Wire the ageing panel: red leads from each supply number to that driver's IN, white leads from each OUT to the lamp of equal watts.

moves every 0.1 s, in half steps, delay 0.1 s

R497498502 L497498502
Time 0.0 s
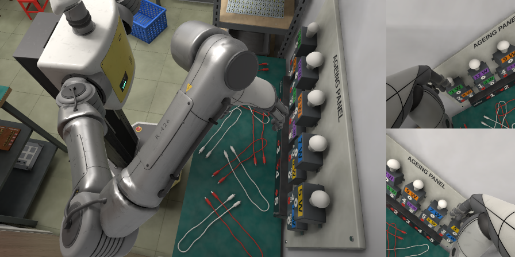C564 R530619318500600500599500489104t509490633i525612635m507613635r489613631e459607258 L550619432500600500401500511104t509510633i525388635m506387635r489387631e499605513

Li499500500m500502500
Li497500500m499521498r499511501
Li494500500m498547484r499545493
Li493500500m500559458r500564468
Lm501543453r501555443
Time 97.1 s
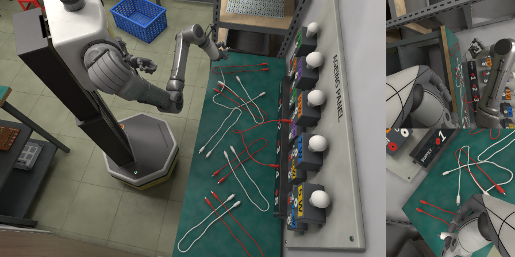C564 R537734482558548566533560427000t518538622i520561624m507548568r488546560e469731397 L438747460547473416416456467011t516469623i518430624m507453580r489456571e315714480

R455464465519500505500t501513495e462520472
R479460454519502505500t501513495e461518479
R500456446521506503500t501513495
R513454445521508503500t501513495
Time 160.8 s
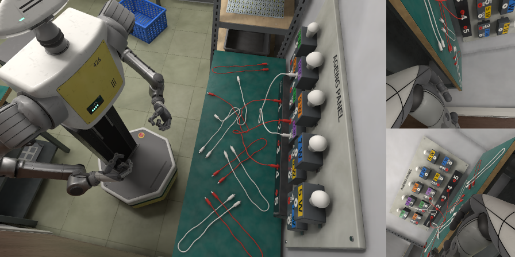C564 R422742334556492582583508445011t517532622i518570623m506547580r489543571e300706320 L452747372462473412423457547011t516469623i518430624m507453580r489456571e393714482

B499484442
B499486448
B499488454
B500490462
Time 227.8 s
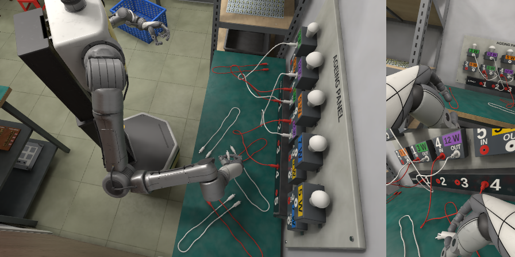C564 R534742337490567573599509505000t518538622i519562624m507548568r489547560e427718306 L458732495548552429414542473011t517468622i518430624m507453580r489456571e332725491

R504478483510534513500t501512496i502488494
R505478485510534513500t501512496
R505478485510534513500t501512496
R503478486510534513500t501512496
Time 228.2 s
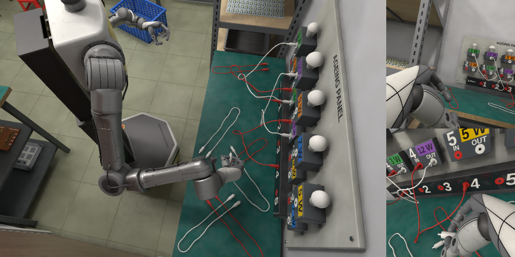C564 R536738333502562579597518483000t518539622i519562624m507548568r489547560e424719307 L458732495548552429414542473011t517468622i518430624m507453580r489456571e332725491

R503478486510534513500t501511496
R503478486509534511500t501511496
R503478486509534511500t501511496
R503478486510534513500t501511496e503518524
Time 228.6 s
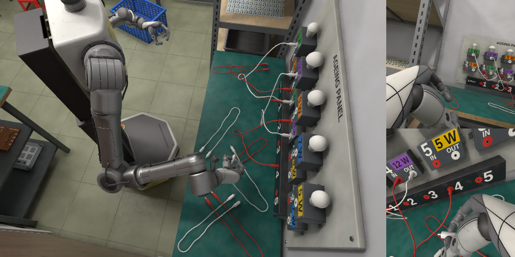C564 R538732329520556581586530458000t518539622i519562624m507548568r489547560e421722312 L458732495548552429414542473011t517468622i518430624m507453580r489456571e332725491

R504478488510534513500t501511496
R506478487510534513500
R504478488510534513500
R503476486510534513500
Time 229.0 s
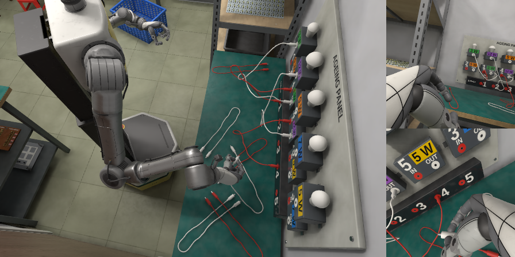C564 R540728327533553578571541443000t518539622i519562624m507548568r489547560e423725315 L458732495548552429414542473011t517468622i518430624m507453580r489456571e332725491

R504476488510534513500
R504478488508534514500
R504478488508532514500
R504476488510532513500
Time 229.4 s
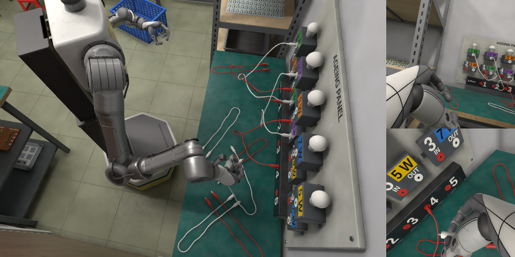C564 R542723323550551570547553429000t518539622i519562624m507548568r489547560e428728319 L458732495548552429414542473011t517468622i518430624m507453580r489456571e332725491

R507476489510534513500
R505478490508534514500
R507478489508534514500
R512478488509532511500
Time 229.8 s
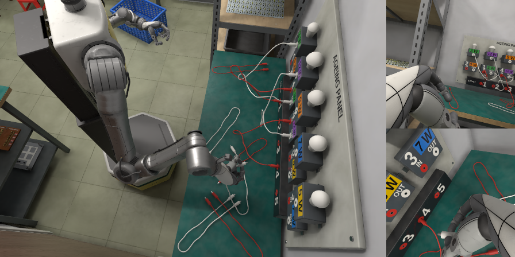C564 R543718319562551560522562424000t518539622i519562624m507548568r489547560e437729321 L458732495548552429414542473011t517468622i518430624m507453580r489456571e332725491

R523480488509530511500
R544488487506526510500
R564496486505520509500
R577500488505518509500t501510496i501489494
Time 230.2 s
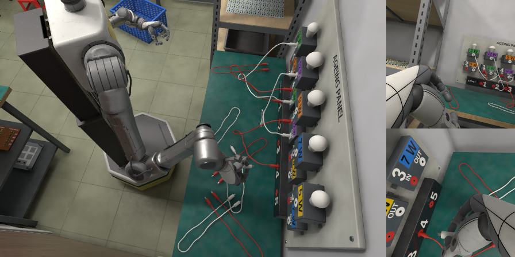C564 R551715316569553549501567426000t518539622i519562624m507548568r489547560e451727322 L458732495548552429414542473011t517468622i518430624m507453580r489456571e332725491

R581502487504518507500t502511496i502488494
R581502487503516505500t501511496
R574502487503516505500t501511496e569474505
R556500491502512503500e550478502
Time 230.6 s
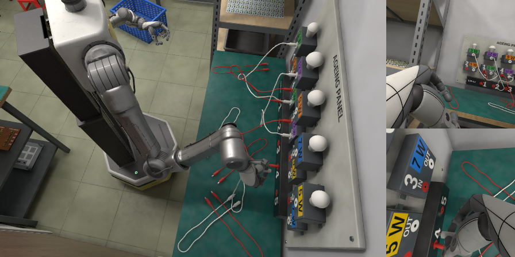C564 R567716313572555543489570429000t518539622i519562624m507548568r489547560e465724323 L458732495548552429414542473011t517468622i518430624m507453580r489456571e332725491

R534498493501508502500
R513498499
Rt501509497i501490495
Rt501506498i500493497m500501499
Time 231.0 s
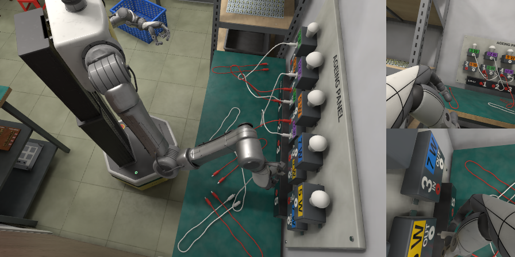C564 R576716311573556539483570431000t518539622i520562624m507548568r489547560e473721324 L458732495548552429414542473011t517468622i518430624m507453580r489456571e332725491

Rt501504499i500495498
hold
hold
R502498499501502497500m500499501
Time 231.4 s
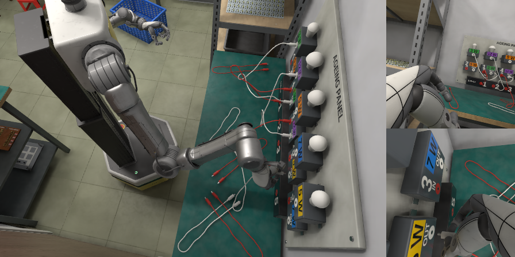C564 R576716311573556539483570431002t518538622i519562624m507549567r489547560e473721324 L458732495548552429414542473011t517468622i518430624m507453580r489456571e332725491

R504498500500506496500
R507498500500506496500
R507498500500506496500
R506498499
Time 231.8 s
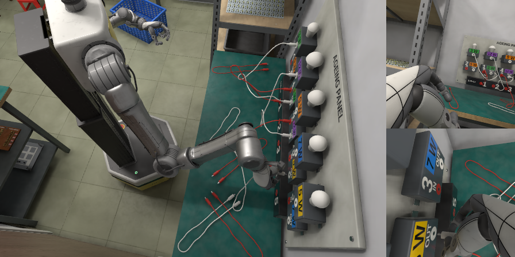C564 R578717311576554537483571432001t518538622i519562624m507548568r489547560e473721325 L458732495548552429414542473011t517468622i518430624m507453580r489456571e332725491

R506498499499502498500
R506496499
R506496499
R503498501
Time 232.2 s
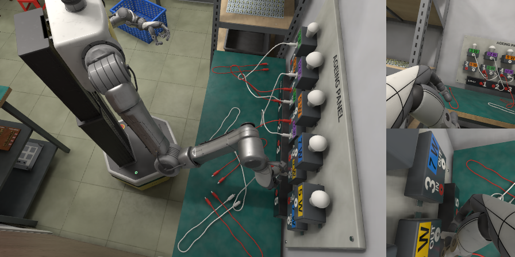C564 R580717310577553535482571432001t518538622i519562624m507548568r489547560e474721326 L458732495548552429414542473011t517468622i518430624m507453580r489456571e332725491

Rt501506498i501494497
Rt501507498i502492496
Rt501509497i502491495
Rt501513495i502487493r500499501
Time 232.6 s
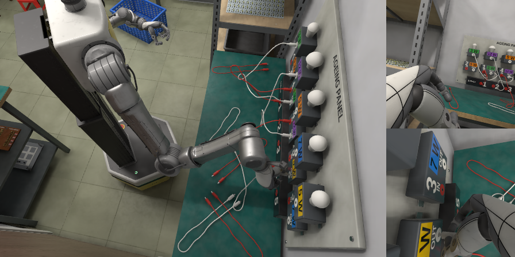C564 R580717310577553535482571431000t518539622i519562624m507548568r489547560e474721326 L458732495548552429414542473011t517468622i518430624m507453580r489456571e332725491

Rt502523490i504478486m500500501r500499502
Rt504534481i507469476
R500498500t505535481i508468475r500500501
R502498499t504534481m500500499r500500499
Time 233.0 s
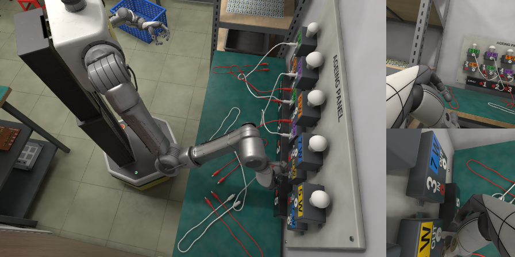C564 R580717310577553535482571431000t518540621i519561623m507548569r489546562e474721326 L458732495548552429414542473011t517468622i518430624m507453580r489456571e332725491

R506498499t504534481i507468476
R511498498t504534480
R514498496t505534480
R517500497t504534480
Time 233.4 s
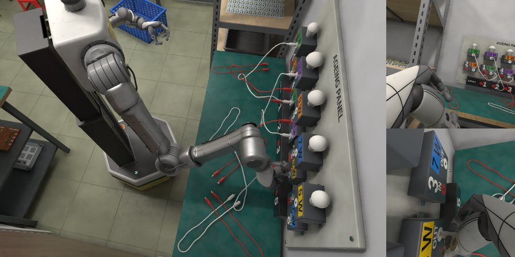C564 R581716310577553535482571431000t518540621i519561623m507548568r489546561e475720326 L458732495548552429414543473011t517468622i518430624m507453580r489456571e332725491

R518500496t504534481
R521500496t504534481
Rt505534481
Rt505534480
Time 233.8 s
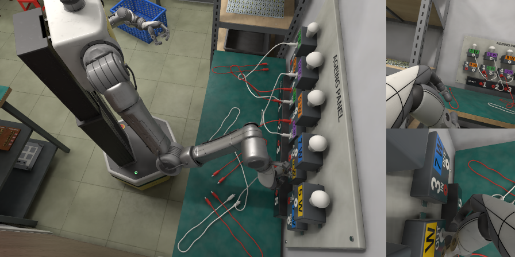C564 R582716310577553535482571431000t518540622i519562623m507548568r489546561e477720326 L457732495548552429414543473011t517468622i518430624m507453580r489456571e332725491

Rt505534480
Rt505534480
Rt505534480
Rt504534481i507468477
R509500499t503526487i506475484m500500503r500499502
Rt501509496i502491495m500498507r500498506
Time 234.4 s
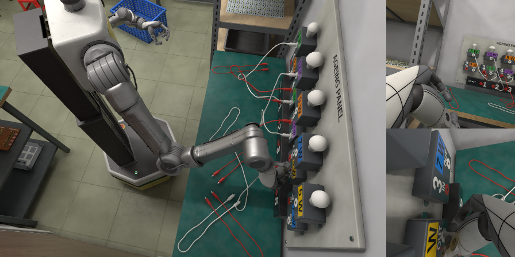C564 R583716310577553535482571431000t518540622i519562623m507548568r489546561e477720326 L457732495548552429414543473011t517468622i518430624m507453580r489456571e332725491

R506500499t499496500i499504500m500500509r500498509
R504498500t499494501i499506501m500500506r500498509
R501498502t499494501i499507502m500500503
R495498503m500500502r500500502
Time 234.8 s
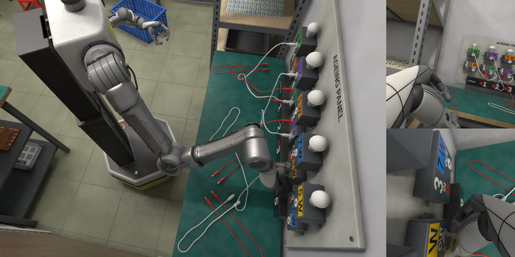C564 R584716310577553535482571432005t517536622i518566623m507547576r489543570e477719326 L458732495548552429414542473011t517468622i518430624m507453580r489456571e332725491

R490496504t500499500i500501500m500500502
R489496502i500499500m500500502
R483498503t500501500m500500502
R477498505m500500502
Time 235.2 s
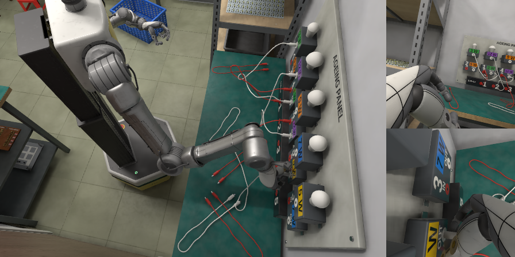C564 R583716310577553535482571431008t517534622i518568624m507547578r489543571e476720326 L458732495548552429414542473011t517468622i518430624m507453580r489456571e332725490

R474498507
R476500508e481508495
R486500504
R494498501
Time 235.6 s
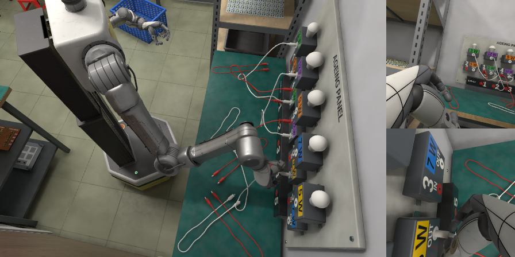C564 R578717311577553535482571431007t517534622i518568624m507547580r489543571e472722326 L458732495548552429414542473011t517468622i518430624m507453580r489456571e332725491

hold
Rt500503500i500496500
Rt501505500i501495500
Ri501495500
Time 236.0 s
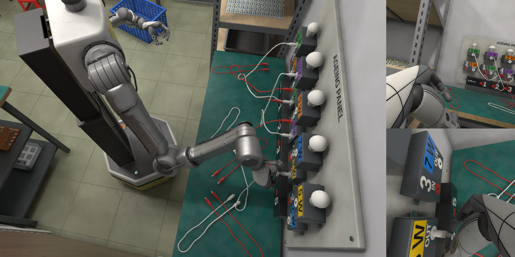C564 R578717311577553535482571431003t517537622i519565624m507547580r489543571e472722326 L458732495548552429414542473011t517468622i518430624m507453580r489456571e332725491

Rt501505500i501494500
Rt501505500i500495500
Rt501505500i500495500
Rt501506498i501493497
Rt502521490i504479487m500500497r500500498
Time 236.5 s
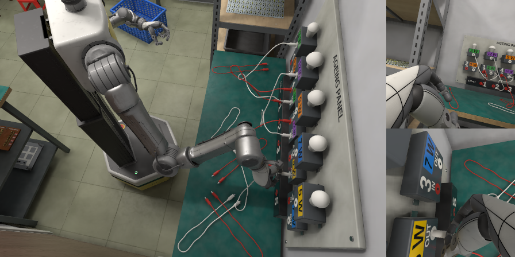C564 R577717311577553535482571431000t518541623i519561625m507547580r489543571e472722326 L458732495548552429414542473011t517468622i518430624m507453580r489456571e332725491

Rt505533480i508468475r500500497
Rt505537477i508466471m500500496r500500497
R500496500t504533481i507469476m500500497r500500497
R503498498t503528485i506472481m500500497r500500497
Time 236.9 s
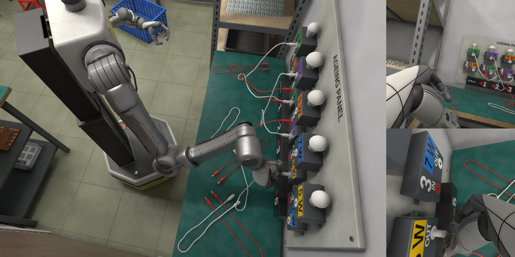C564 R578717311577553535483571431000t518542623i519560625m507547576r489544568e472722326 L458732495548552429414542473011t517468622i518430624m507453580r489456571e332725491

R510498496t503527485i506473481m500500497r500500497
R514498496t504531483i507470478m500500497r500501497
R518498496t505534480i508469475m500500497r500501497
R520498495t505537477i508466472m500500497r500501497
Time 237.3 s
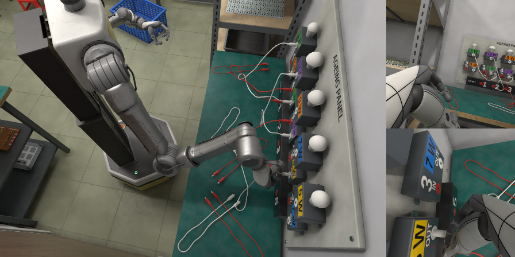C564 R578717311577554535482571431000t518541623i519559624m507547573r489544564e473722326 L457732495548552429414543473011t517468622i518430624m507453580r489456571e332725491

R520496495t505537477m500500497r500501497
Rt505537477m500500497
Rt505536477m500501498r500501498
Rt505536477m500501498r500501499
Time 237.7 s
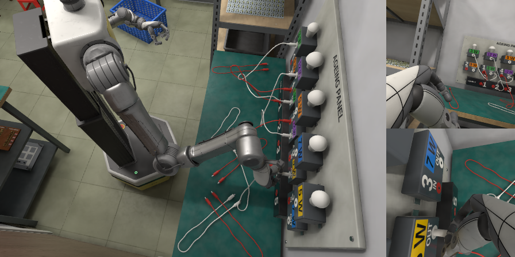C564 R578717312577554535482571431000t518542623i519560624m507547569r489545561e473721326 L457732495548552429414543473011t517468622i518430624m507453580r489456571e332725491

Rt505536477
Rt504532480i507469476m499500500r500500501
R517496494t502517491i504483489m500499505r500499504
R514496496t499497498i500502498m500499506r500500507
R510496496t499490500i499510500m500499510r500498510
R502494499500500500500t498489500i498512501
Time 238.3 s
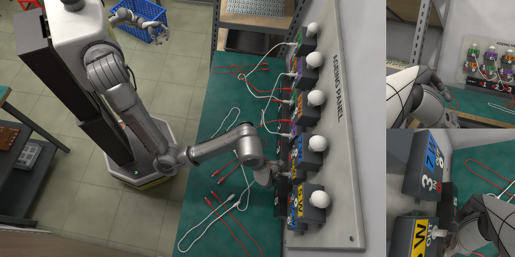C564 R579717311577553535482571431000t518541621i519561622m507547573r489545565e473722326 L458732495548552429414543473011t517468622i518430624m507453580r489456571e332725491

R491496501t498489501i498510501
R472490501t499496501i499504501m500500502
R454480498500498500500t500500501i500499500m500500502
R438474498498496501500t500502500
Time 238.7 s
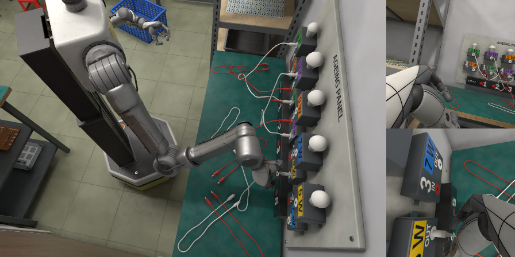C564 R576716311577553535482571431014t516530622i518572624m507547579r489544571e472722326 L458732495548552429414542473011t517468622i518430624m507453580r489456571e332725490

R424472502495494503500e456508482
R414470509492492503500e450510479
R407472513492490503500e437502463
R417484514490486506500e425488440
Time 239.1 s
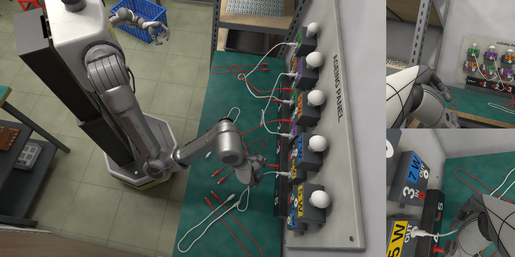C564 R556709312574556536485567427011t517532622i518570624m507547580r489544571e459724320 L458732495548552429414542473011t517468622i518430624m507453580r489456571e332725491

R436500511484480508500e425474431
R453518508482474509500e428464429
R466530507480472510500e433456429
R473534505479470511500e446462447
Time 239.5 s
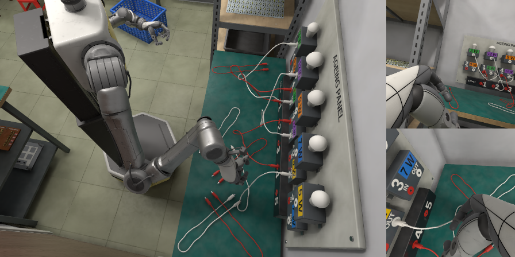C564 R545713314564566539494555417011t517532622i518570624m507547580r489544571e443717305 L458732495548552429414542473011t517468622i518430624m507453580r489456571e332725491

R474536507477470509500e457474468
R474536507477472509500
R474534507477472509500
R474534507477472509500
